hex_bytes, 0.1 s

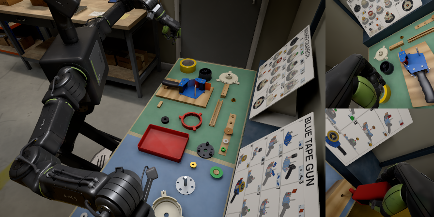R -17 552 72, -10 94 -31, 94 -2 -34, 35, tips 17 21 124, 21 71 126, 4 72 126, -13 72 121, -27 87 110. L 15 540 1038, 0 100 0, -99 0 15, 0, tips 21 -44 80, 17 -48 124, 6 -43 75, -10 -40 66, -22 -39 60. Base. Camera 799, -5 70 71, 100 7 0

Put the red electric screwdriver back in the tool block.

82D7F6864800800800CAC8008008008008008008008008008008008008008008007FA803801800800800FFF800800800800800800800800800800800800800800800800800800
